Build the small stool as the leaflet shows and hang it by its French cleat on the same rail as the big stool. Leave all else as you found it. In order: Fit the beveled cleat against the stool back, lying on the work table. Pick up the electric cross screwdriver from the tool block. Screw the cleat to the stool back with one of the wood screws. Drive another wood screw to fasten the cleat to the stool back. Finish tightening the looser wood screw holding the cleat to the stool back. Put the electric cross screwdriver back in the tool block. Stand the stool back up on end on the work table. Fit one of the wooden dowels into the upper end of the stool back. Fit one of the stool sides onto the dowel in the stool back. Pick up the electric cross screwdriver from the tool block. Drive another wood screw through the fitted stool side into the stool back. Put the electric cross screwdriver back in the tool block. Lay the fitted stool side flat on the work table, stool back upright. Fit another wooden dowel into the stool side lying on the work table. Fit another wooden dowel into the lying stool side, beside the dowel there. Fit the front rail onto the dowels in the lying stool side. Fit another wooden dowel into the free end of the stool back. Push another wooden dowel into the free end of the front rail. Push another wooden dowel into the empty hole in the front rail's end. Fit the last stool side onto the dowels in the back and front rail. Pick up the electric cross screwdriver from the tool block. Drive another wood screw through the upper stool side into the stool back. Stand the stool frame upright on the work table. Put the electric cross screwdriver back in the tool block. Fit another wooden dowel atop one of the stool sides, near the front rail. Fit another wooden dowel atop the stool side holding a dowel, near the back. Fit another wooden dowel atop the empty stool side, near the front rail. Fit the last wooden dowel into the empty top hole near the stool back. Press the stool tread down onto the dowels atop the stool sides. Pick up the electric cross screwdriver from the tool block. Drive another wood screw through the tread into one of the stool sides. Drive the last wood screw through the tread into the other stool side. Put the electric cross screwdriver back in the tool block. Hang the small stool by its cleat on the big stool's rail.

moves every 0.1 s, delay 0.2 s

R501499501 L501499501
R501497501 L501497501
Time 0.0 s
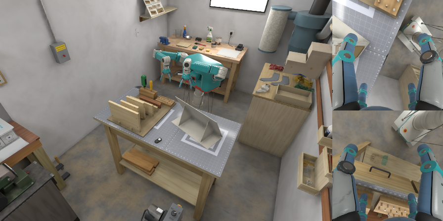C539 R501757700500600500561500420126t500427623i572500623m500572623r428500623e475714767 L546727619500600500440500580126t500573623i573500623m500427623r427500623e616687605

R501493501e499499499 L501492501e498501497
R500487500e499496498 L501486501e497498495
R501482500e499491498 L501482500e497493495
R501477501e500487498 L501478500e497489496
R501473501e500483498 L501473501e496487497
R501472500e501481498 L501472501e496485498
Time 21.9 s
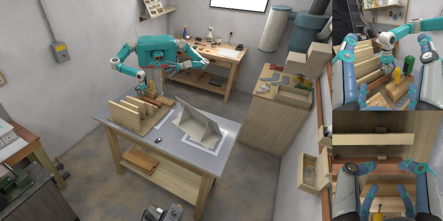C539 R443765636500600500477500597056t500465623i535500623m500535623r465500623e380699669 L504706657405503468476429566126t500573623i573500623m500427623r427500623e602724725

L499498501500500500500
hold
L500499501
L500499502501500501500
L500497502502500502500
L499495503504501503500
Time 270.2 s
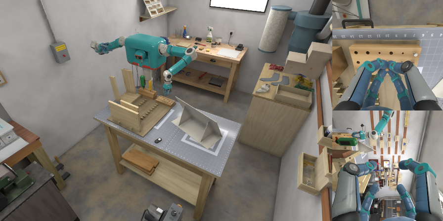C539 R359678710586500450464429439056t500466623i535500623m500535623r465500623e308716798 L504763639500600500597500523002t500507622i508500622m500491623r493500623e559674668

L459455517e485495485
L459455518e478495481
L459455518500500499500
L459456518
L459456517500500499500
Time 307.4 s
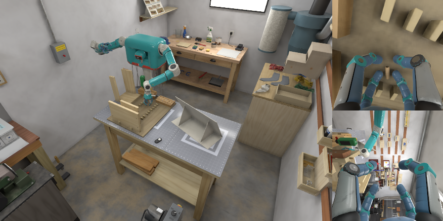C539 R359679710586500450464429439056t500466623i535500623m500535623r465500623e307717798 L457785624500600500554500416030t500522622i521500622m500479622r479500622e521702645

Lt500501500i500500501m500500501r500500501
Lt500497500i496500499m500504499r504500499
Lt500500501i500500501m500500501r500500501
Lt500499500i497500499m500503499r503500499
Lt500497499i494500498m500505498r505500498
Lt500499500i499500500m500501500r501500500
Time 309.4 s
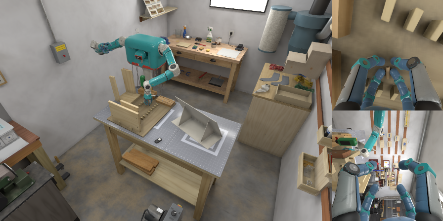C539 R359679710586500450464429439056t500466623i535500623m500535623r465500623e307717798 L457785624500600500554500416020t500517623i516500623m500484623r484500623e521702645

Lt500495498i493500497m500507497r507500497
L500500500r507500497
Li495500498m500505498r505500498
hold
hold
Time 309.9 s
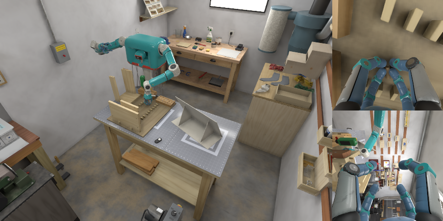C539 R359679710586500450464429439056t500466623i535500623m500535623r465500623e307717798 L457785624500600500554500416012t500513622i511500621m500488621r488500621e520702645

Lt500499500
hold
hold
Lt500501501i501500501m500501500r501500500
Lt500503501i504500502m500498501r498500501
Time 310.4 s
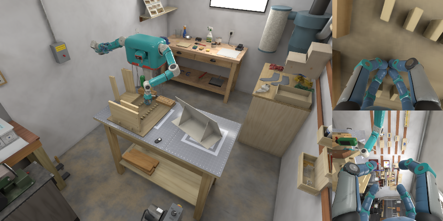C539 R359679710586500450464429439056t500466623i535500623m500535623r465500623e307717798 L457785624500600500554500416009t500512621i509500620m500489621r489500621e520702645

Lt500503502i506500503m500496502r496500502
L501499501t500502501i503500502m500497502r497500502
Lt500497499i496500499m500504499r503500499
Lt500496498i494500497m500506497r506500497
hold
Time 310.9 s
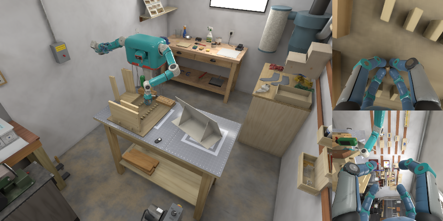C539 R359679710586500450464429439056t500466623i535500623m500535623r465500623e307717798 L457785624500600500554500416014t500514623i513500623m500486623r486500623e520702645

Lt500502502i504500502m500498502r498500502
Lt500503502m500497502
Lm500497502
hold
Lr498500501
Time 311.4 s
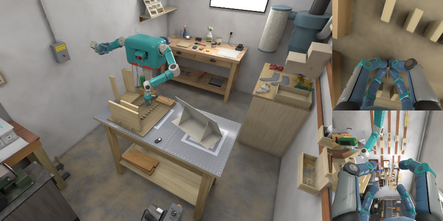C539 R359679710586500450464429439056t500466623i535500623m500535623r465500623e307717798 L458785624500600500554500416011t500512623i511500622m500487623r487500623e521702645

L500499500m500498501
L500498501r497500501
L500496501
L500495500
L500495500m500501500r501500500
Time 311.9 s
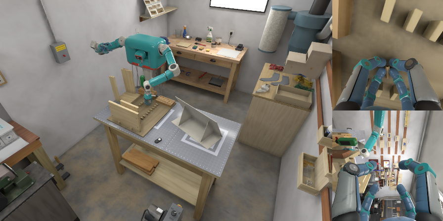C539 R359679710586500450464429439056t500466623i535500623m500535623r465500623e307717798 L458784624500600500554500416014t500513623i513500623m500486624r486500623e521702645

L501496501m500501499
L501495501
L500495501r501500499
hold
hold
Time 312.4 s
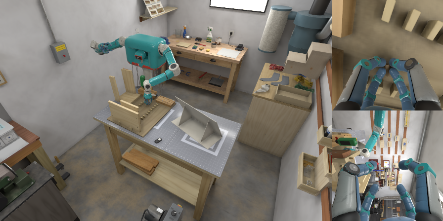C539 R359679710586500450464429439056t500466623i535500623m500535623r465500623e307717798 L458783624500600500554500416013t500513623i513500623m500486623r486500624e521701645

hold
L501492500
L501485500500502500500
L499482501500510500500
L497482502500520500500
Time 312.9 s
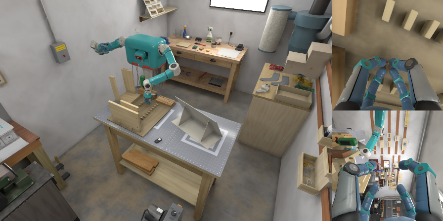C539 R359679710586500450464429439056t500466623i535500623m500535623r465500623e307717798 L457780624500600500554500416013t500513623i513500623m500487623r487500623e521701645

L496483502500527500500
L495484501500530500500
L495485501500532501500
L496486502500532500500
L497487502500529500500
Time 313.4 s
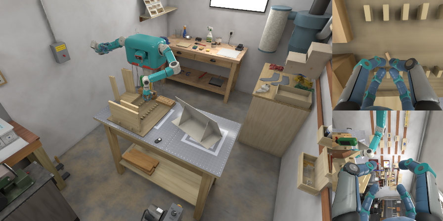C539 R359679710586500450464429439056t500466623i535500623m500535623r465500623e307717798 L455772624500600500514500401013t500513623i513500623m500486623r487500623e521696644

L496489502500525500500
L498492501500518500500
L499494501500511500500
hold
L500498501
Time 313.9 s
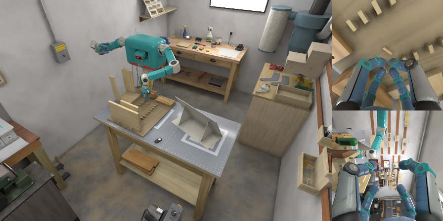C539 R359679710586500450464429439056t500466623i535500623m500535623r465500623e307717798 L454767625500600500469501405013t500513623i513500623m500486623r487500623e521693644

L500499501500500500500
hold
Lt500501500r499500501
Lt500509503i512500504m500492503r488500504
Lt500524506i532500506m500477506r461500506
Lt500545504i561500497m500461505r434500494
Lt500546498i570500482m500451498r434500483
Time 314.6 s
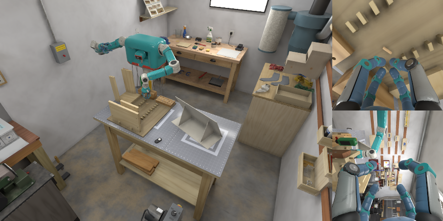C539 R359679710586500450464429439056t500466623i535500623m500535623r465500623e307717798 L453766625500600500467501406017t500516624i516500624m500485624r484500624e520693644

Lt500528496r454500481
Lt500516495m500477494
Lt500508497r490500492
Lt500506498i504500496
Lt500497499m500502499r498500498
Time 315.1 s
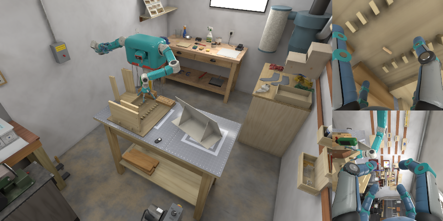C539 R359679710586500450464429439056t500466623i535500623m500535623r465500623e307717798 L453766625500600500467501406122t500567625i592500612m500432625r408500612e520693644

L501500501t500495500m500504500
L501501501t500495500m500504500
L500501501t500496500m500504500
L500501500t500497500m500504500e500498500
L500501500t500497500m500504500e500499500
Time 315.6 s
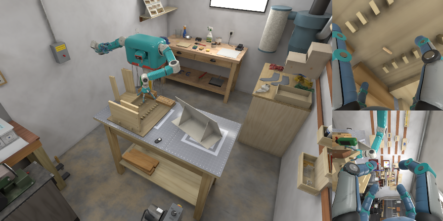C539 R359679710586500450464429439056t500466623i535500623m500535623r465500623e307717798 L454767625500600500467501406122t500567624i593500612m500432624r406500611e521693644

L500501500t500494500m500503500e500500500
L501502501t500498499m500503499
L501501501t500495499m500507499
L501501501t500499500m500502500
L500501501t500496501i502500499m500506501r500500499
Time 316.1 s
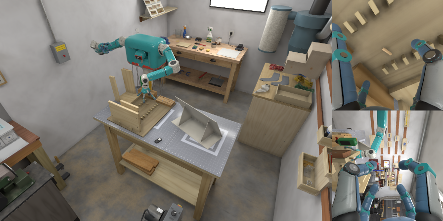C539 R359679710586500450464429439056t500466623i535500623m500535623r465500623e307717798 L453768625500600500467500406109t500560623i593500612m500438624r406500611e520693644

L500501501t500496500i504500497m500505500r498500498
L500501501t500490500m500508500
L501501500t500491500m500503500
L501501500t500492500m500504500
L500501501t500495500m500504500
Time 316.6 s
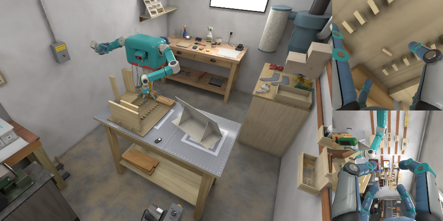C539 R359679710586500450464429439056t500466623i535500623m500535623r465500623e307717798 L453769625500600500467501406093t500554623i595500610m500447623r407500612e520694644

L500501501t500495500m500508500
L500502501t500495498m500506499
Lt500502500i500500499m500505500r498500498
L501501501t500498499i501500499r497500497
L501501500t500494495m500505497
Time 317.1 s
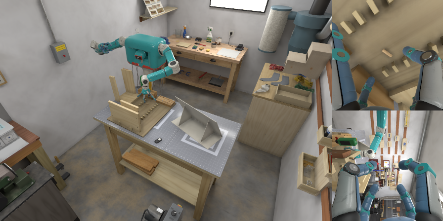C539 R359679710586500450464429439056t500466623i535500623m500535623r465500623e307717798 L453771625500600500467501406075t500543623i595500610m500454623r407500611e520694644

L500502500t500495497m500505496
L500501501t500495495m500508492
L500501501t500495495m500505495
L501501501t500493494m500507493
L501502501t500492495
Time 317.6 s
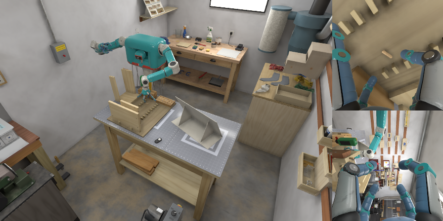C539 R359679710586500450464429439056t500466623i535500623m500535623r465500623e307717798 L453772625500600500467501406062t500538619i594500610m500462619r407500612e519695644

Lt500493496m500504496
L500501501t500494498m500504498
L500501500t500496499m500504499
L500502500t500496500m500505500
Lt500496500m500505500
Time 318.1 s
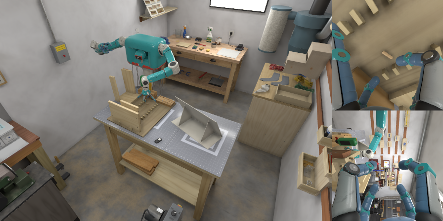C539 R359679710586500450464429439056t500466623i535500623m500535623r465500623e307717798 L454774625500600500467501406043t500527611i594500610m500470611r407500612e519696644

L501501501t500494500m500505500
L501501501t500496500m500505500
L500501501t500497500m500505500
L500501501t500498500m500505500
L501501501t500497500m500505500
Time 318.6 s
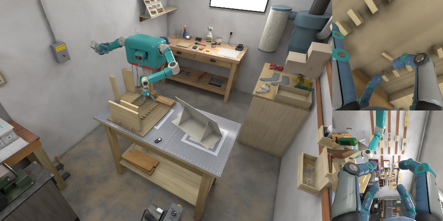C539 R359679710586500450464429439056t500466623i535500623m500535623r465500623e307717798 L454775625500600500467501406029t500520611i594500610m500477611r407500612e519697644

L501501500t500501499m500501499
Lt500498499i500500499m500504498r498500499
L500499501t500500499i502500498m500501500r497500497
Lt500498499i500500499m500504498r499500499
Li499500501r503500502
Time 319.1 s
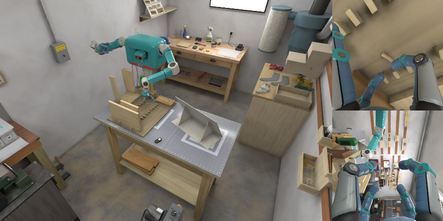C539 R359679710586500450464429439056t500466623i535500623m500535623r465500623e307717798 L454776625500600500467501406022t500518610i594500610m500483610r407500611e519697644

L500499501t500498500i498500502r505500504
L500503501t500501501i504500496m500499501r498500498
L501509501t500499500i503500497m500502500r499500499
L501514501t500500501i504500496m500499501r496500497
L501516500499500501500t500498499i499500501m500502499r501500501
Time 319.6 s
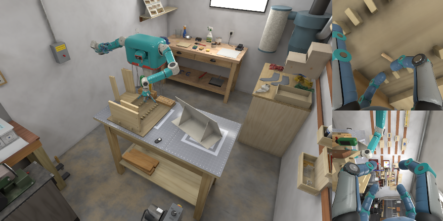C539 R359679710586500450464429439056t500466623i535500623m500535623r465500623e307717798 L453777625500600500467501406016t500516610i592500613m500486609r408500612e518698644

L501514500t500500501i502500498m500498502r498500498
L501511501
L501509501
L500507501
hold
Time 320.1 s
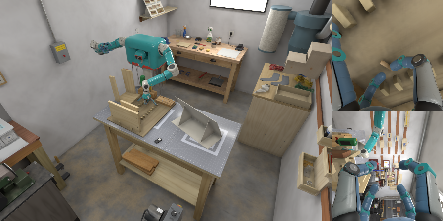C539 R359679710586500450464429439056t500466623i535500623m500535623r465500623e307717798 L454785625500600500467500406016t500515611i595500609m500485610r405500610e518702644

hold
hold
L501499500
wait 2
L500499501
L500500501
hold
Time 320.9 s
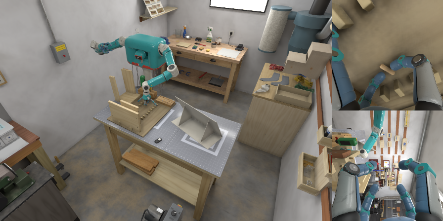C539 R359679710586500450464429439056t500466623i535500623m500535623r465500623e307717798 L454787625500600500467500406017t500516611i596500608m500485611r404500608e517703645

L501500501
L501500501
L500500500
L500500500
L500500501
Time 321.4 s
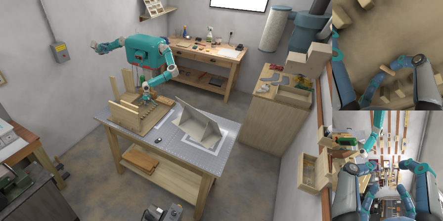C539 R359679710586500450464429439056t500466623i535500623m500535623r465500623e307717798 L454788625500600500467500406017t500516611i596500608m500485611r404500608e517704645

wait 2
Lt500495500m500504500
hold
Lm500504500
L501500500t500496500m500504500
Lt500496501m500504501
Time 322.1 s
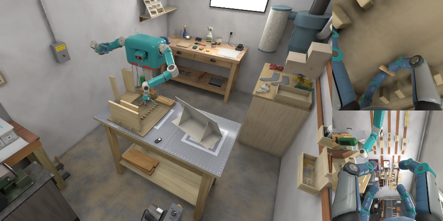C539 R359679710586500450464429439056t500466623i535500623m500535623r465500623e307717798 L454788625499600500467500406010t500511611i596500608m500488611r404500608e517704645

Lt500496501m500504501
Lt500500499m500501499
Lt500499497i499500501m500504496r502500502
L501500501t500498497i497500503m500505496r504500504
Lt500497498i495500504r505500504
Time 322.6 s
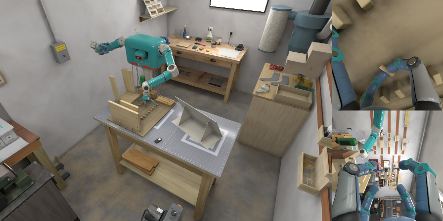C539 R359679710586500450464429439056t500466623i535500623m500535623r465500623e307717798 L454788625499600500467500406004t500508611i596500608m500491611r404500608e517704645

Lt500497499i495500504m500504498r505500504
Li495500504r505500504
L500499500i495500504r505500504
hold
Li495500504r505500504
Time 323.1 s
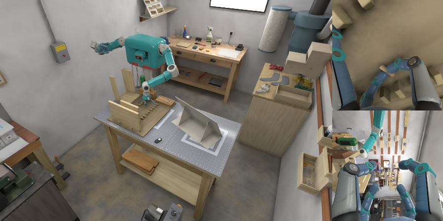C539 R359679710586500450464429439056t500466623i535500623m500535623r465500623e307717798 L454788625500600500467500406003t500508610i593500611m500491610r408500612e517704645

L501498501
L501496501
L500494500i495500504
L500492500i494500504
L500490501
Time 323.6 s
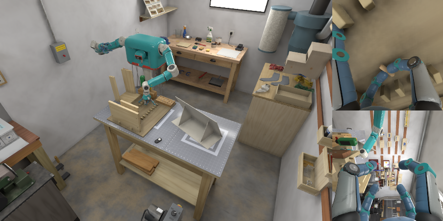C539 R359679710586500450464429439056t500466623i535500623m500535623r465500623e307717798 L454787625500600500467500406003t500508610i589500614m500491610r412500615e517704645

L500489501
L500489501i497500502
L500489501i496500502
L500490501
L501490500
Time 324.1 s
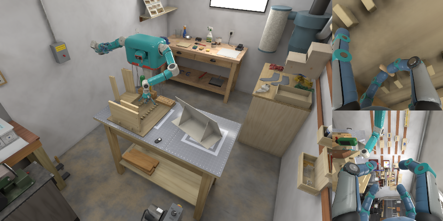C539 R359679710586500450464429439056t500466623i535500623m500535623r465500623e307717798 L454782625500600500467499406003t500508610i583500618m500491610r413500616e518701644

L501489500
L500489501
L500492501
L500495501
hold
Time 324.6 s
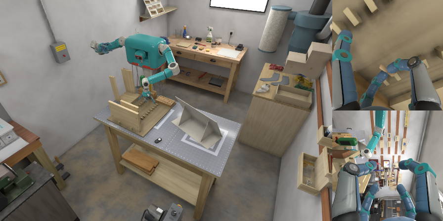C539 R359679710586500450464429439056t500466623i535500623m500535623r465500623e307717798 L454777625500600500467499406003t500508610i580500620m500491610r413500616e519699644

hold
hold
L504497499500498500500
L509495498500496500500
L516492497500492500500
L521489497500489500500
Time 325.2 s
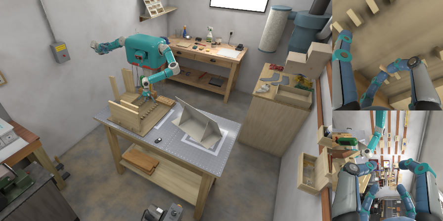C539 R359679710586500450464429439056t500466623i535500623m500535623r465500623e307717798 L455776625500600500469499405003t500508610i580500620m500491610r413500616e520698644

L525487496500487500500
L525487497500485500500
L525490500501484500500
L524493503501483500500
L522495506500482500500
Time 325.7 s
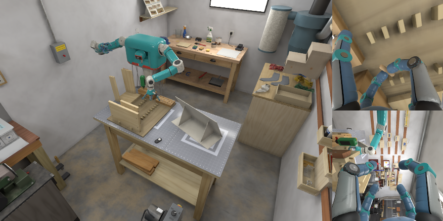C539 R359679710586500450464429439056t500466623i535500623m500535623r465500623e307717798 L466771623500600500492500400003t500508610i580500620m500491610r413500616e530693647

L520497509500481500500
L520499511500480500500
L520500511500480500500
L520500511500480500500
L519499511500480500500
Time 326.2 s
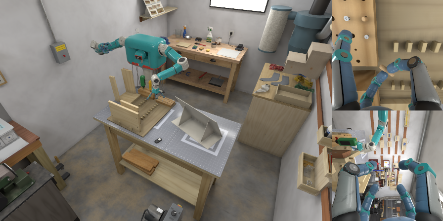C539 R359679710586500450464429439056t500466623i535500623m500535623r465500623e307717798 L478770627500600500527500404003t500508610i580500620m500491610r413500616e540690652

L519500513501481500500
L519501514501481500500
L519502516500481500500
L519503518500481500500
L519504521500482500500
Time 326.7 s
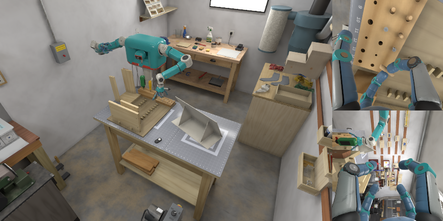C539 R359679710586500450464429439056t500466623i535500623m500535623r465500623e307717798 L488771634500600500560500420003t500508610i580500620m500491610r413500616e548686657

L519506523500483500500
L517507521500485500500
L513507517500487500500
L508508510501492500500e501500502
L503508504e498501498
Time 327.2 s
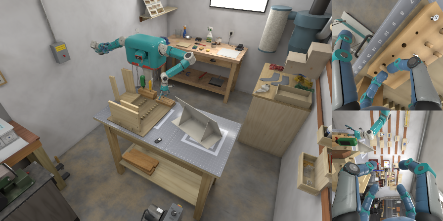C539 R359679710586500450464429439056t500466623i535500623m500535623r465500623e307717798 L498774645500600500582500443003t500508610i580500620m500491610r413500616e556682664

L500504500500500500500
L500501500
hold
hold
hold
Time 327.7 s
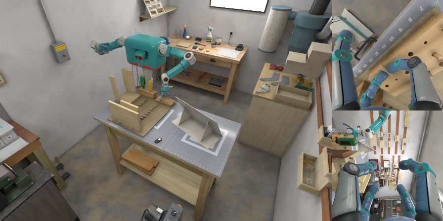C539 R359679710586500450464429439056t500466623i535500623m500535623r465500623e307716798 L499777646500600500584500446003t500508610i580500620m500491610r413500616e556682664

L500501500
L499503500
L499503500
L500503499
L501503499
L500503500
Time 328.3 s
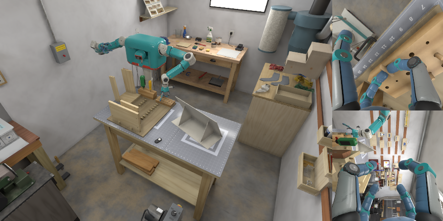C539 R359679710586500450464429439056t500466623i535500623m500535623r465500623e307716798 L498778646500600500584501446003t500508610i580500620m500491610r413500616e556684664

L500502501
L500502501
L500498500
hold
hold
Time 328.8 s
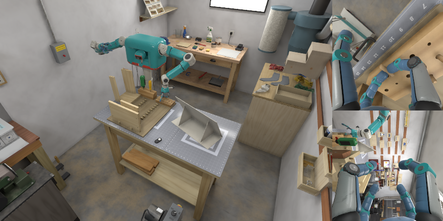C539 R359679710586500450464429439056t500466623i535500623m500535623r465500623e307716798 L498780646499600500584500446003t500508610i580500620m500491610r412500615e555685663

hold
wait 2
L501499501499500500500
L501499501498500501500
L501500501498500501500
L500500501498500501500
